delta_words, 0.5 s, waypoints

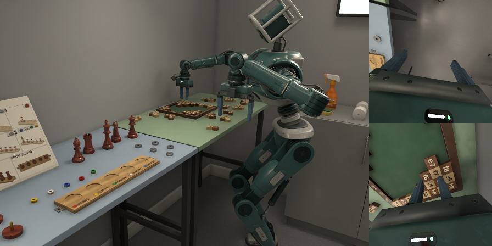R 7 506 2084, -1 100 0, -74 0 67, 34. L 197 361 1213, 0 100 -1, 84 0 -54, 110. Base. Camera 1373, 1 31 95, 100 -2 0

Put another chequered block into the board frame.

R right 123 up 4 away 72 cw 38 open 39 L up 1 away 1 B500499500
